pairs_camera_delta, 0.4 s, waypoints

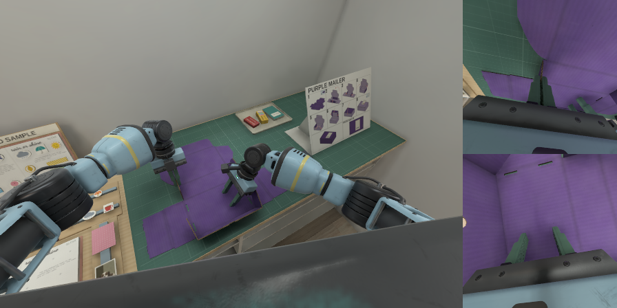R -8 160 682, -45 75 48, -47 -65 59, 50. L -203 106 684, 16 86 48, 89 -33 30, 2. Base. Camera 630, 0 -67 -74

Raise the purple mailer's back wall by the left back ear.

R: position x=-2 y=+6 z=+5 rotation rx=+0.3 ry=+0.1 rz=+0.1 grip=-1 | L: position x=+5 y=+1 z=-15 rotation rx=+10.9 ry=-4.2 rz=+3.7 grip=-2 | base forward=+0 left=+0 turn_left=+0.0
